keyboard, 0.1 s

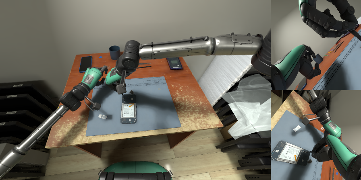R -66 410 310, 24 96 13, -96 21 20, 0, tips 16 37 125, 21 49 123, 4 52 123, -9 33 67, -19 34 62. L -160 434 426, 24 63 74, -37 76 -53, 11, tips 17 -29 106, 18 -65 108, 7 -44 74, -10 -40 66, -21 -39 60. Base. Head 0 44. Camera 1258, 0 80 60, 100 0 0

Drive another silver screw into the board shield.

R> d1 q8
